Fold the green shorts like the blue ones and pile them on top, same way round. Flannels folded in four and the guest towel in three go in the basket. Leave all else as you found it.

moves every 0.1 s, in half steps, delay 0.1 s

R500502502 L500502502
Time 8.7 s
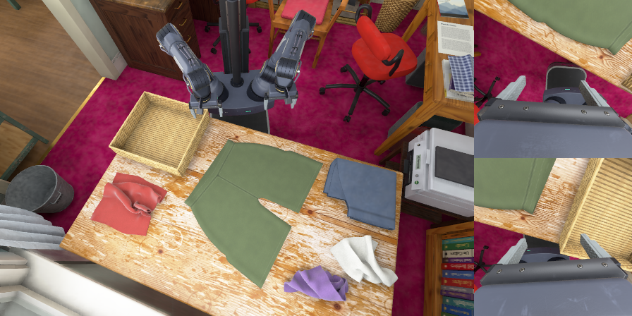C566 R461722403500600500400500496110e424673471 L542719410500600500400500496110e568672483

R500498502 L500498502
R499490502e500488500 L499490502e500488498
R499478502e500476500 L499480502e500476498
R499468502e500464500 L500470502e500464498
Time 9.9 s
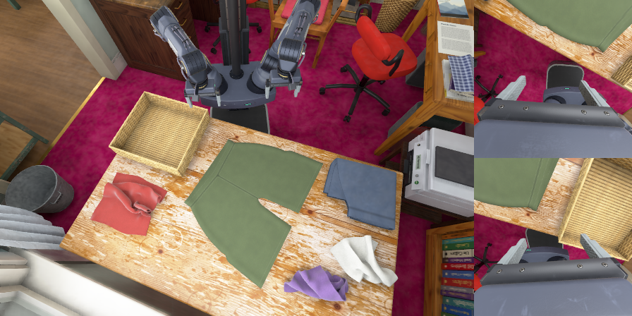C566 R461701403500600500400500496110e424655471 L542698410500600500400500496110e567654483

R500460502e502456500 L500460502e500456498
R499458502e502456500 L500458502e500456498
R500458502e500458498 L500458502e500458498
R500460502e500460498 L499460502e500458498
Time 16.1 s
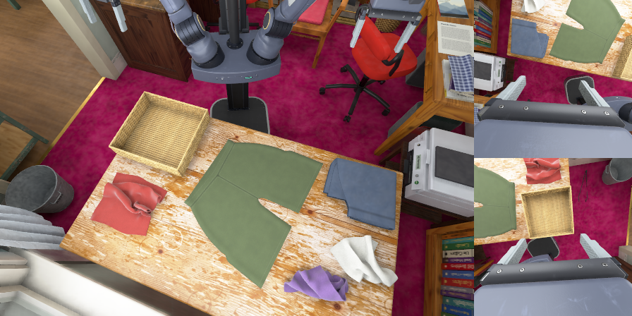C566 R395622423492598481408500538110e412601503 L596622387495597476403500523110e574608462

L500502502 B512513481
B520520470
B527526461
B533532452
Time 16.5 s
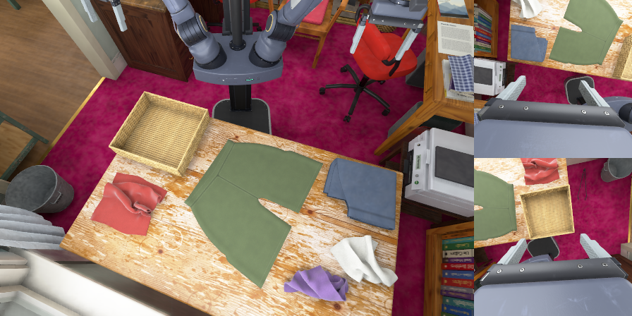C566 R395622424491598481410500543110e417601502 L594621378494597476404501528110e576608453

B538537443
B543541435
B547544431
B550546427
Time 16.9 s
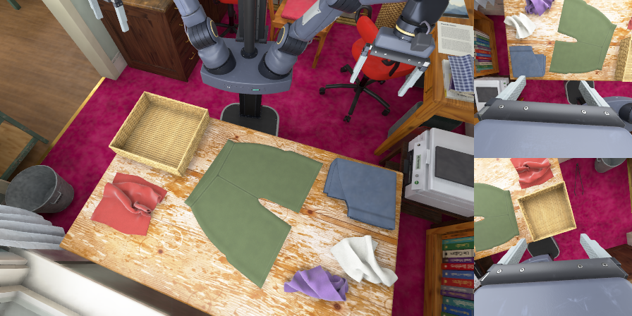C566 R398622425488598483418500557110e432601499 L587621347490597477410501543110e581608424

B552548424
B551547426
L498500507500500500500 B551548425
B549546428
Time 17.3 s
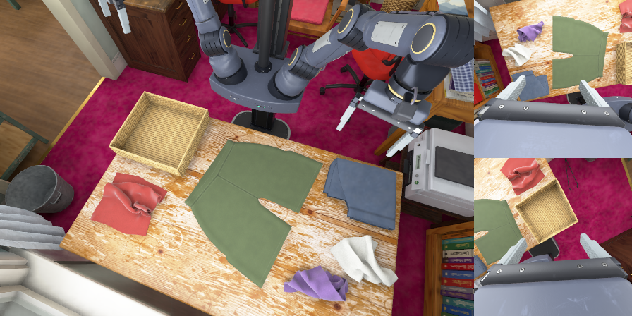C566 R401622425485598486432500574110e450601491 L569621308485597480421500561110e580608386

B545542435
B540538441
B535534447
B530529455
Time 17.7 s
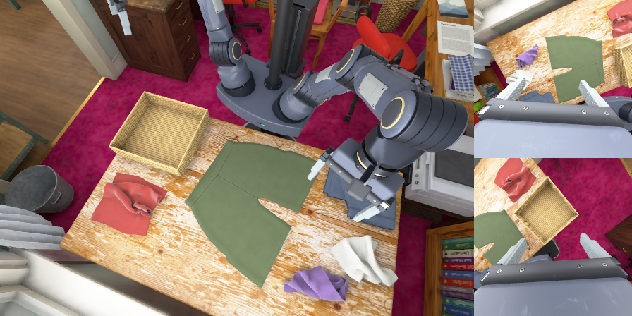C566 R405622425482598489448500586110e466601480 L546622277482597484435500576110e572608351

B523522466
B517516475
B509509486
hold
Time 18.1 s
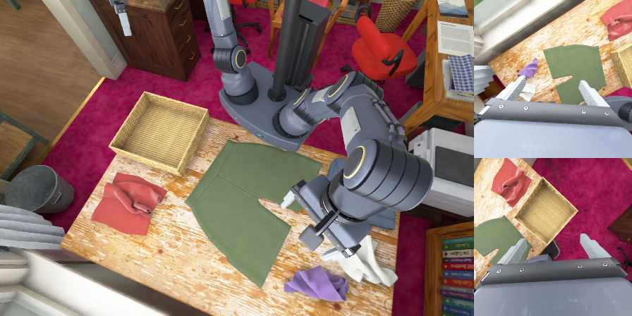C566 R406622425481598491458500591110e473601473 L530622262480597486444500583110e564608333

hold
hold
hold
hold
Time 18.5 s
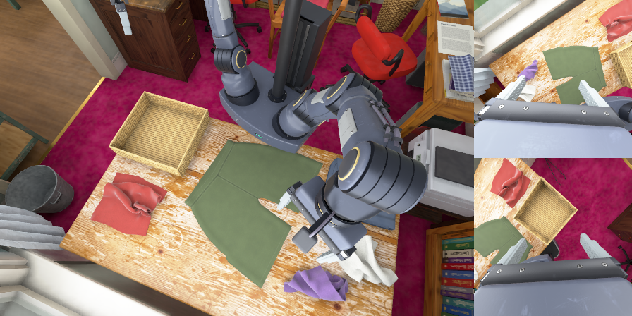C566 R407621426481598491459500591110e474601472 L529621262480597486444500583110e564608332

hold
hold
R510524465501496498496 L498532499502496500495
R516548424503490497492 L494564491503494497490
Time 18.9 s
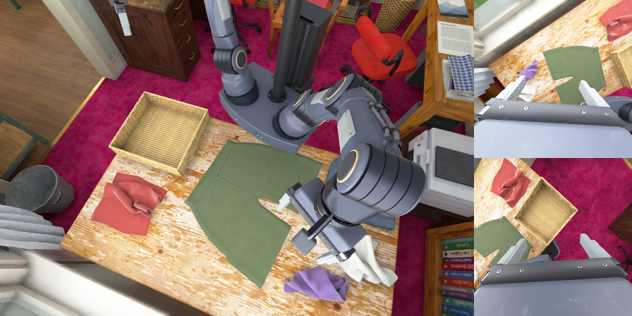C566 R406622425481598491459500591110e473601472 L529621262480597486444500583110e564608332

R517560405503488497500 L492580485503492497500
R519558411503490495488 L493576487501492498486
R520558417503490495500 L494572491501492498500
R520562415501488496496 L494574491503492497495
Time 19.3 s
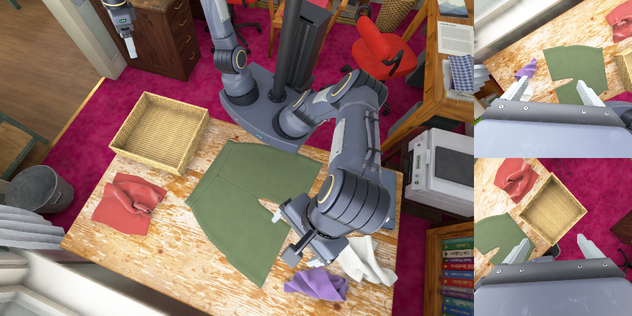C566 R410632408485599493453499588098e469600467 L527636259482598487440500580096e567607334

R520564417501488496500 L493576489503492497500
R521566418503488495496 L491576488503492497495
R521566420503488495500 L491576488503492497500
R522568422501488496497 L491576490503494497495
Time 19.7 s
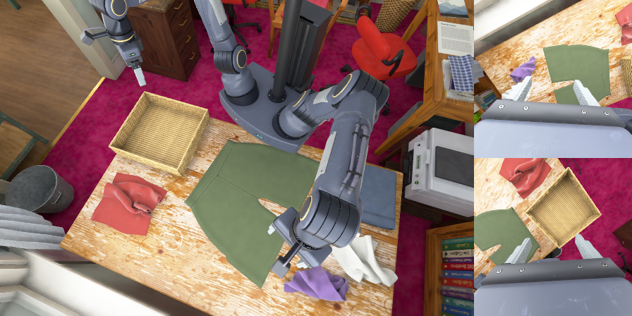C566 R414646390489599494445499584090e464599457 L525652256485598489435499576086e567607333

R522570424501488498500 L493576489501494498500
R521570429501488498496 L493574489501492498495
R521570429503490495500 L491572490503492497500
R520570433503490495496 L491572490503492497496
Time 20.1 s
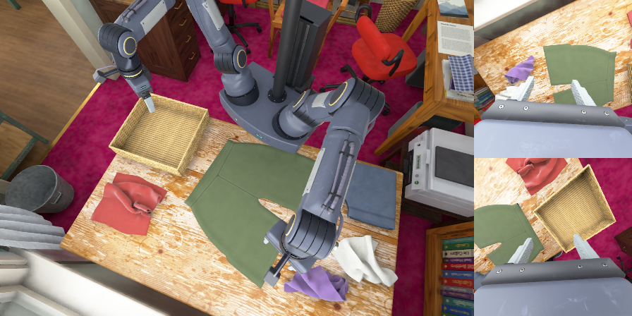C566 R418660373492600495438499578083e459600445 L523668253488599490431499573076e565610330

R520572433501488496500 L491574488501492498500
R523574434501488496496 L491574490501492498495
R523574436503488495500 L491572490503492497500
R522574439503490495496 L491574490503492497495
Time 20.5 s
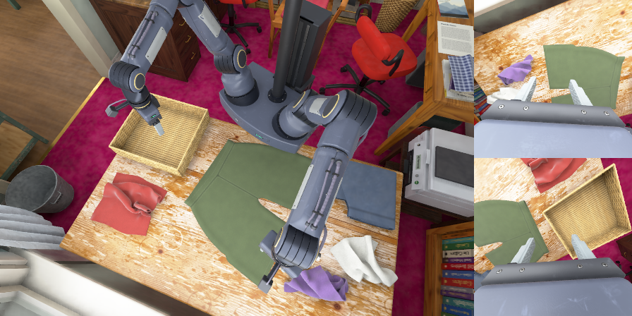C566 R423676358496600497432499573075e454603431 L521684251491599492427499568067e561613325

R520576441501490498500 L491574490503492497500
R521576445501488498494 L491572490503494497495
R523578445501488498500 L491574490501494498500
R521580445500490498493 L491574488501492498495
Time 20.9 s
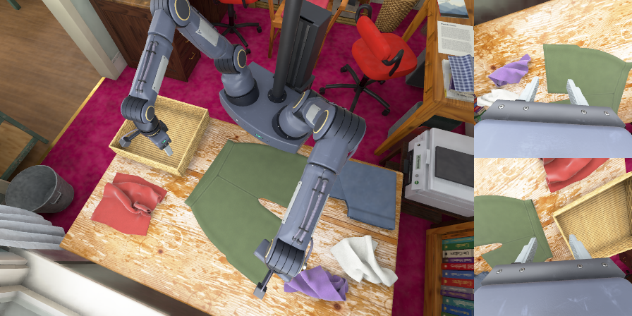C566 R428692345499600500426499567065e450609416 L519699248494600495423498564057e557620318

R522582447500490498500 L491574490503492497500
R522586447498490500493 L491574490503492497496
R523588451498490500500 L491574490501492498500
R523586453498490500494 L491572490501492498495
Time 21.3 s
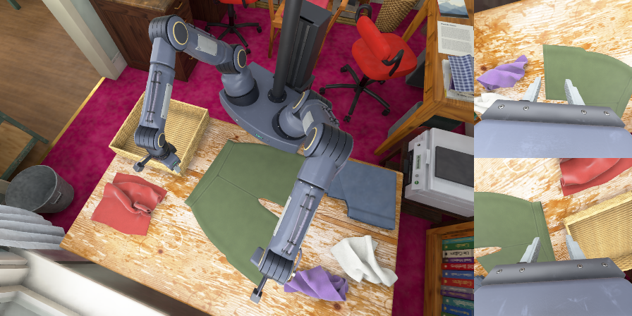C566 R432709333500600501421500561051e448618402 L517715245496600497420499560048e552628312

R524590455498490500500 L491574490503492497500
R524592455498490500493 L491574488503492495495
R523592459500492500500 L491574488501494496500
R524588465500492500500 L490568492501494498500
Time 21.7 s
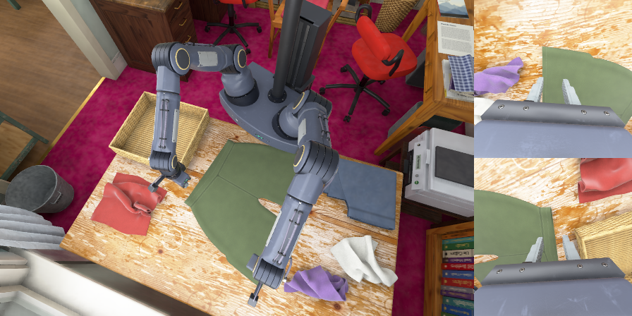C566 R437728322500600500417500556038e448630389 L515731242499600499416499555038e547638306

R515556480498494500500 L495542497
R505520495 L498514500500498500500
hold
hold
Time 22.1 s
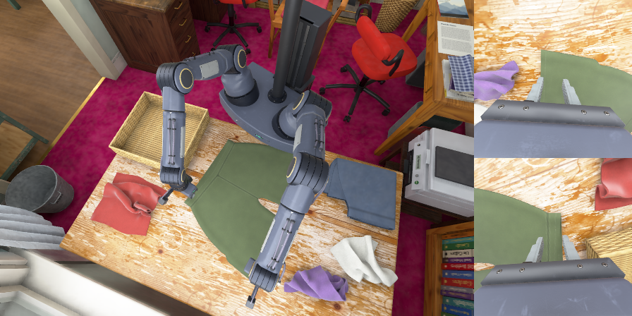C566 R441741317500600500415500552038e449638382 L514741240500600500415500552038e544646303

hold
hold
R499500502 L500498502
L499498502
R499500504 L498498500
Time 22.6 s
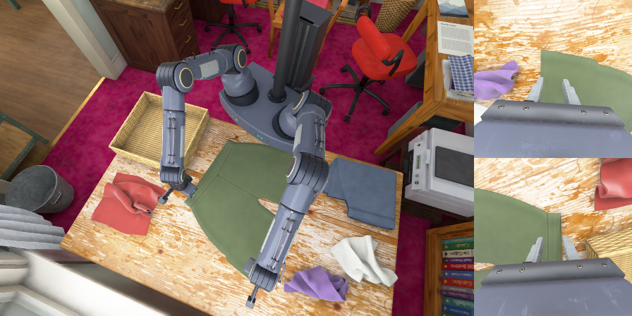C566 R440740317500600500415500552038e449638382 L514741240500600500415500552038e544646303

R499500504
hold
hold
R497532497 L497532497
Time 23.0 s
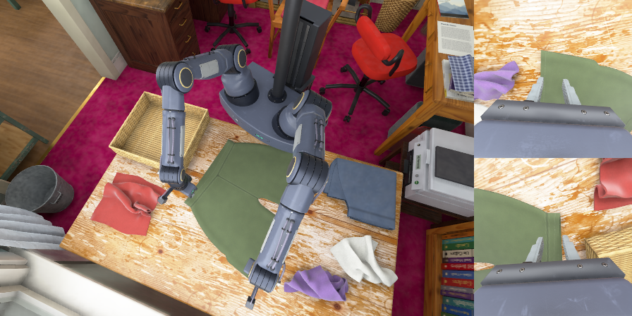C566 R440740317500600500415500552038e449638382 L513740240500600500415500552038e544646303

R496564491 L495564489
R495582489 L492582485
R495576487 L492576484
R494578491 L494576485
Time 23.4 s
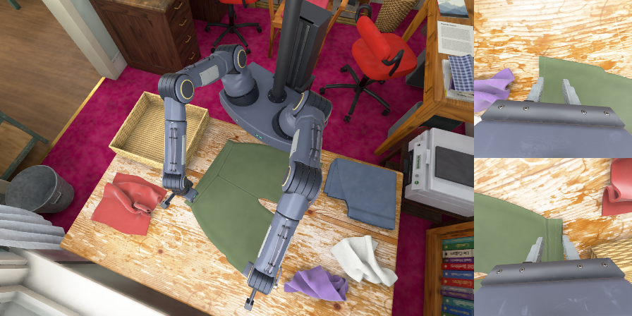C566 R439753315500600500415500552038e449646378 L512753237500600501415500552038e542655300

R494572491 L495570487
R497546495 L494544493
R500516498 L498516499
hold
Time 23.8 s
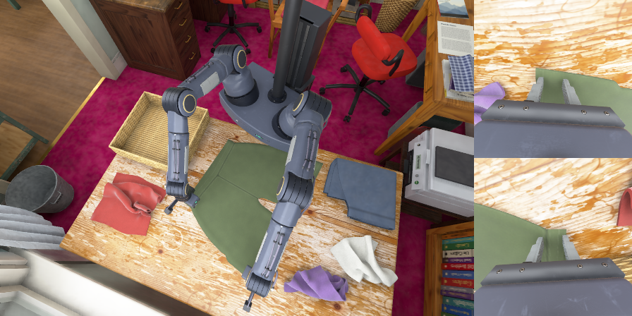C566 R438765313500600500415500552038e448657373 L511765234500600501415500552038e540670298

R501500504
hold
hold
R500504502 L500502502
R500506502 L501506504
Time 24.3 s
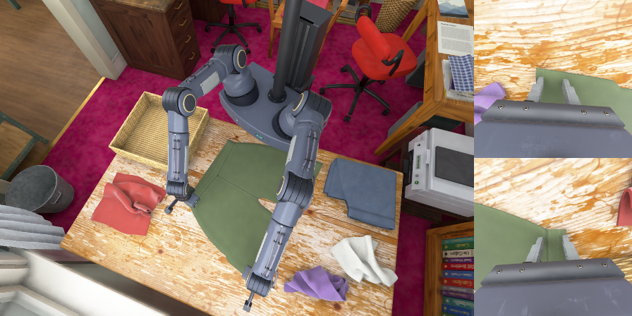C566 R438765313500600500415500552038e448657373 L511765234500600500415500552038e539670298

R500508502 L501508504
R499508502 L501508504
R499508504 L500506502
R501508504 L499506502
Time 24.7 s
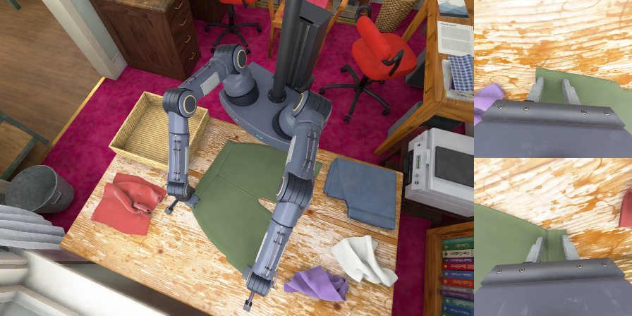C566 R438766313500600500415500552038e448658373 L511766234500600500415500552038e539671298

R500508502 L499506502
R500506502 L500506502
R500504502
hold
hold
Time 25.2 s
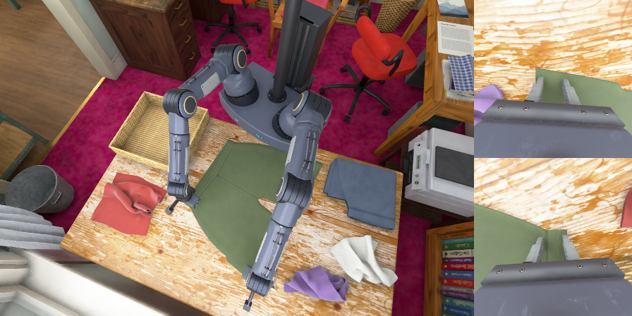C566 R438767313500600500415500552038e448659373 L511767234500600500415500552038e539672298

hold
R500504502
R500506502 L501506504
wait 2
R500508502 L500508502
hold
R500506502500500500492 L499506504500500500492
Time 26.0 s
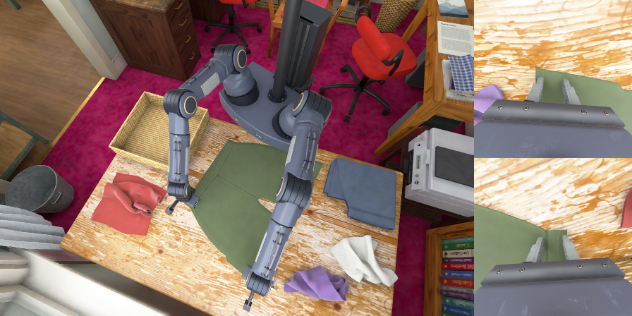C566 R438767313500600500415500552038e448659373 L511767234500600500415500552038e539672298

R502506501 L497508505
R504508501500500500490 L495508505500500500490
R506508499 L496506507500500500493
R506506500500500500490 L496508507500500500490
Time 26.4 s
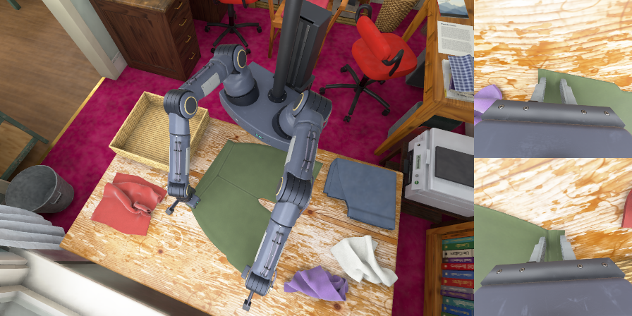C566 R439767313500600500415500552029e449659373 L511767234500600500415500552025e539672298

R506506500 L496508507
R506508500500500500493 L496506507500500500493
R506508500 L496506507
R508508500500500498494 L496508507500500500494
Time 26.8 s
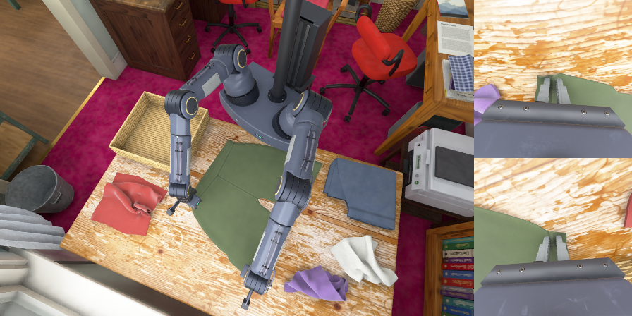C566 R440767312499600500415500552013e449660372 L510767235500600499415501552013e538672298

R512508497500500498494 L492506510500500500494
R508508498 L494506508
L495508505502500501495
L497508505
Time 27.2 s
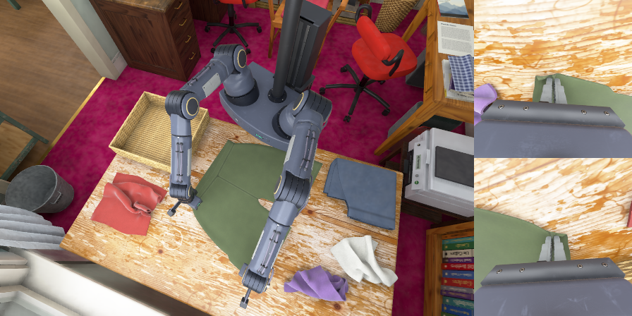C566 R441767311500600500415500553005e450660372 L509767236500600499415501552002e537671299

R504508501500498500495 L499506504500500500500
hold
hold
hold
R503492503 L501484506
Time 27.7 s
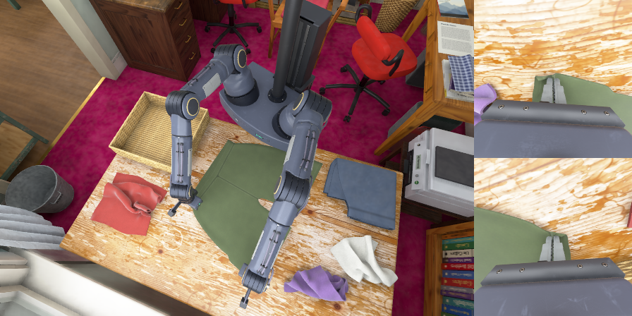C566 R441767311500600500415500552003e450660372 L508767236500600500414500552002e537671299

R503478505 L502460508
R504468507 L504442509
R504466509 L505442513500502500500
R504468509 L508444515
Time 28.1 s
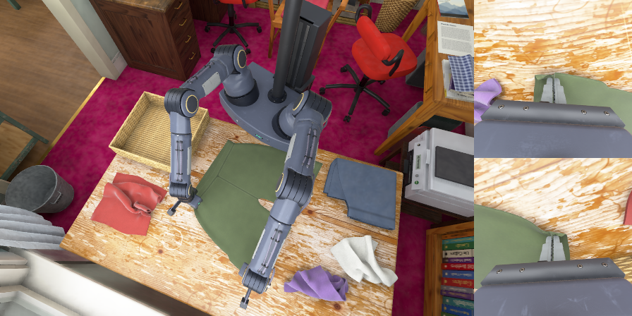C566 R442763312500600500415500552003e450656373 L509761237500600500414500552002e538664299

R504468509 L508446515
R507468511 L508448516
R507468511 L511450518500500502500
R506470515498502500500 L514450521499500502500
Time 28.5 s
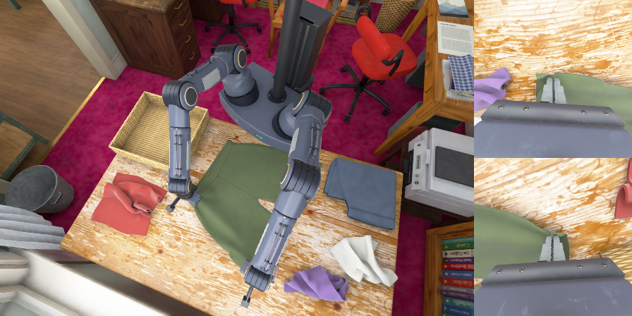C566 R443756313500600500415500552003e451650375 L510749240500600500415500552002e541652301

R506472517 L515450525
R509472518496500501500 L516452529496500501500
R511472520497500503500 L518452531
R512472522497500503500 L521454534497500503500
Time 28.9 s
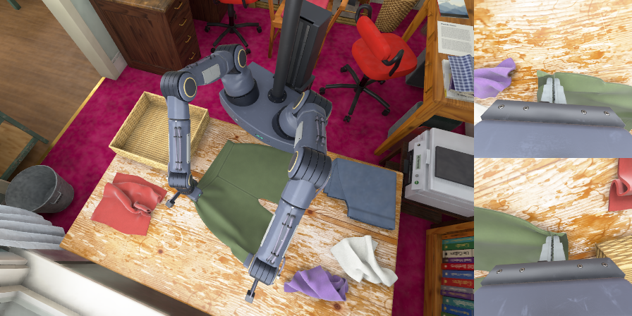C566 R444750316499600498415501553003e451642378 L513738244498600498415500552002e545640306

R514474521497500503500 L523456535497500503500
R512476524495500503500 L522458538497500503500
R515478525495500503500 L522458540495500503500
R515478527493500504500 L525460541493500504500
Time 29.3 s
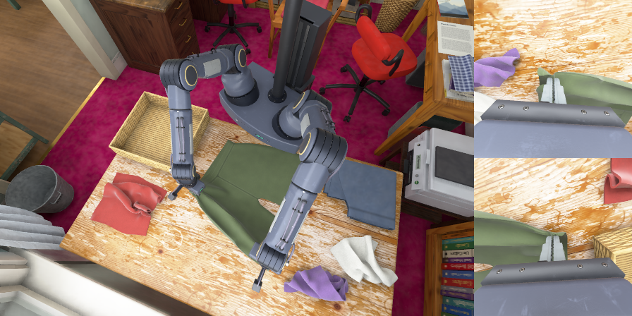C566 R447744320497600495415500553003e453634382 L518729251496600495415499552002e551628312

R515478527493500504500 L525464543493500504500
R516478529493498504500 L528464547493502504500
R516480531493500504500 L529466548493502504500
R518482531491500504500 L529470548493500504500
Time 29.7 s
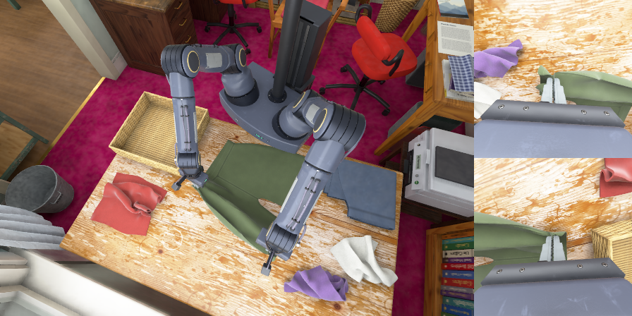C566 R450739326494599490415500552003e456626387 L523721260493599490415500553002e558616322

R518484531491500506500 L529472550493500504500
R519486532491500506500 L532474552491500506500
R520486532493500504500 L532476552491500506500
R519486534493500504500 L532478554493500504500
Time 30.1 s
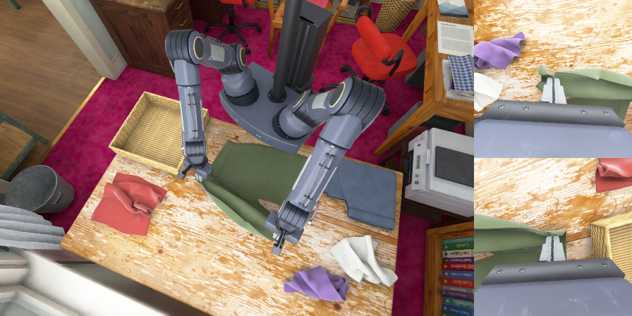C566 R454735332490598483415500552003e462618392 L529714270489598483415500553002e567608332

R519488536491500506500 L533478556493500504500
R521490536491500506500 L535482555491500506500
R521492534491500506500 L535486555491500506500
R521496536491500504500 L535492557491500504500
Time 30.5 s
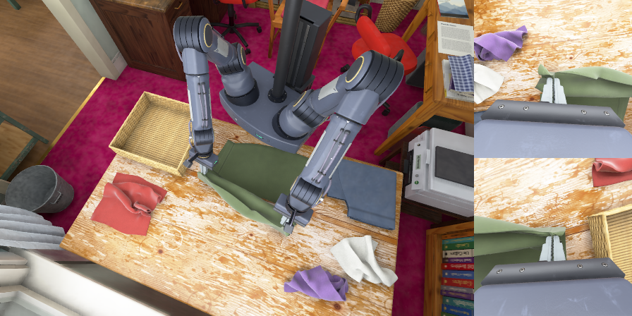C566 R458732339486596478415500552003e469612397 L536710281486596477415500553002e576602345

R521498536491500504500 L535496557493500504500
R519500536493500506500 L533500558493500506500
R521502534493500506500 L533500558493500506500
R521504536493500504500 L536500559493500504500
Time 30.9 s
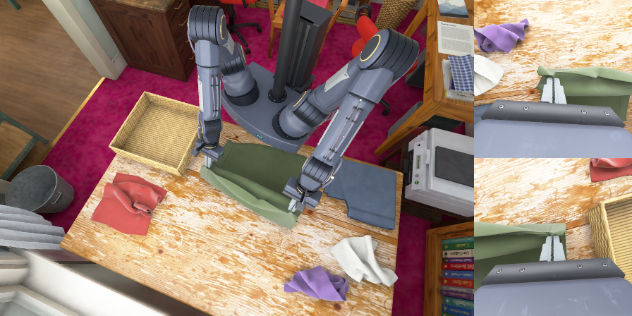C566 R463731346483594472415500552003e480608399 L544708293482594472415499552002e586599357

R522504538491500504500 L537500559493500504500
R522502538491500506500 L536502559493500504500
R521502534493500506500 L533502556493500504500
R512502522 L519502536
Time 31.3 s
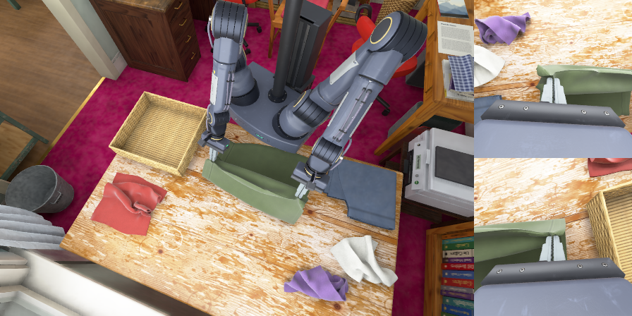C566 R468732354479591465415500552003e500607400 L552708307478591466415500553002e596600375

R502502510498500500500 L505502513
L499502502500500500500
hold
hold
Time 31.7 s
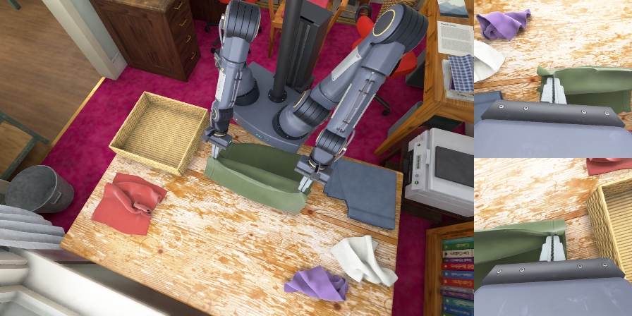C566 R469732356478591464415500552003e502607401 L554708310478591465415500552002e597601377

L500502502
R499502502
hold
hold
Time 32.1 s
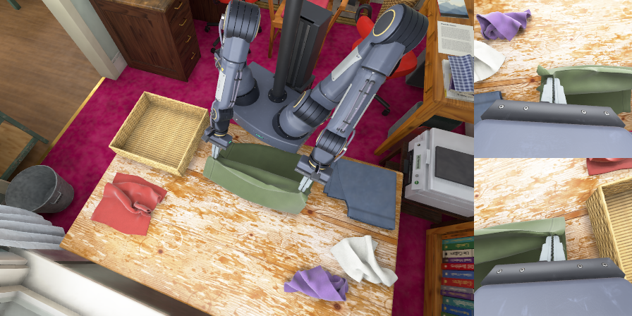C566 R469732356478591464415500552003e502607401 L554708310477591464415499552002e597601377

hold
hold
hold
hold
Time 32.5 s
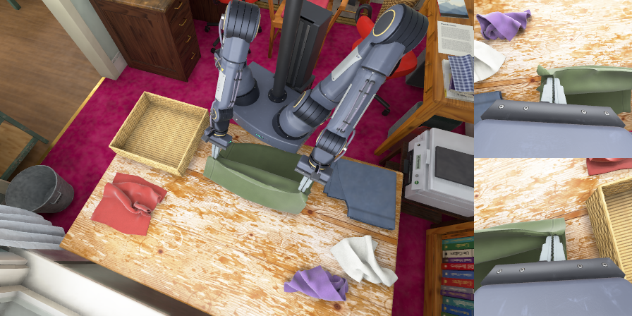C566 R469732356478591464415500552003e502607401 L554708310478591464415499552002e597601377

hold
hold
hold
hold
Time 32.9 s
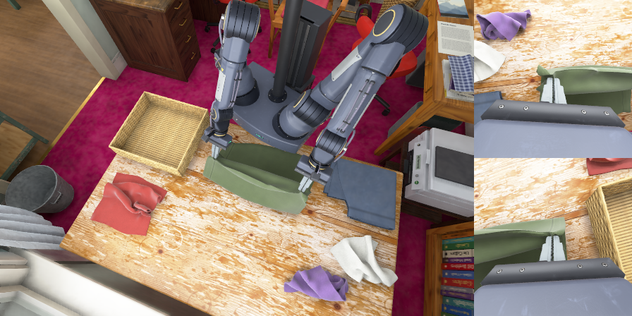C566 R469732356478591464415500552003e502607401 L554708310478591464415499552002e597601377

hold
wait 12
L498500500
R498502500 B499500500
R496502499 L496502499 B498500501
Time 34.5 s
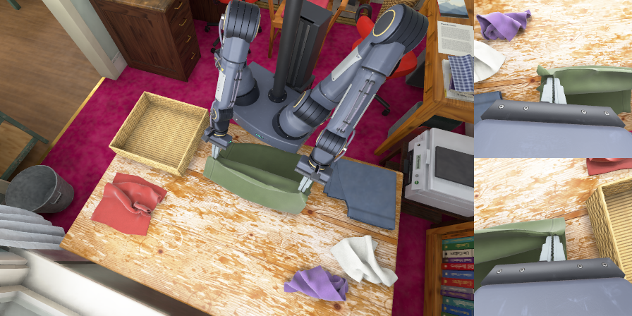C566 R469732356478591464415500552003e502607401 L554708309478591464415499552002e597601377

R496502499 L495502497 B497500501
R493500498 L493500496500502500500 B496500501
R493500498 L493500496 B495500501
R493502496500502500500 L492500494 B495500501
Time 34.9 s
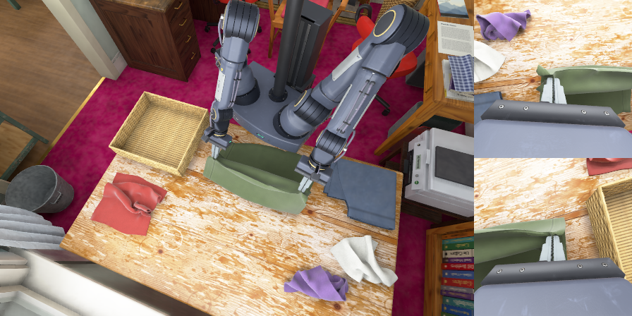C566 R469732356478591464415500552003e501607401 L554708309477591465415499553002e597600376

R492502494 L490500494 B494499502
R490502494 L488502493 B493499502
R488502495 L487502491 B493500502
R488502493 L487500491 B493500502
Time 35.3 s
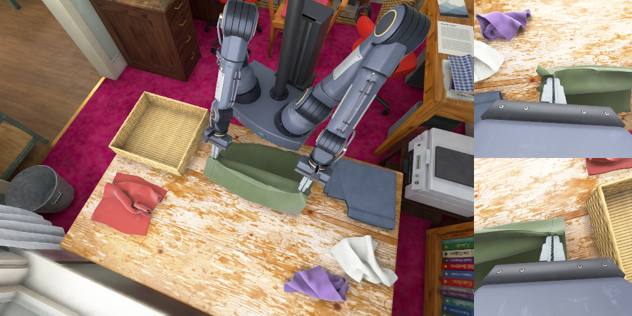C566 R469732356478591464415500552003e500608402 L554708310478591465415499552002e598600376

R487502489 L486500487500502500500 B491499502
R485500491500502500500 L484500487 B491499502
R485500491 L483500490 B490500503
R485502489 L482502486 B489500503
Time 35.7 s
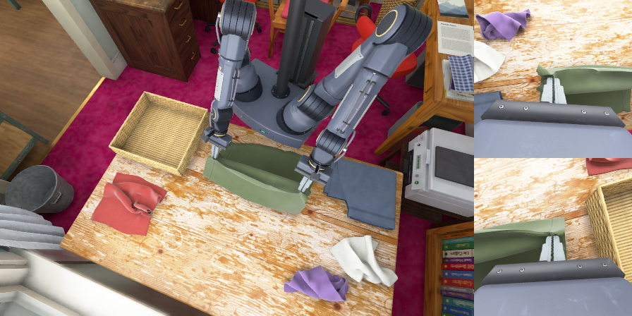C566 R469731356478591464415500552003e499608404 L554708310478591465415499553002e598600375

R485502489498502500500 L483502484498502500500 B489499503
R483500488 L482500484 B488499503
R480502486 L479500483 B488499504
R480502486500502500500 L480500485500502500500 B488499504
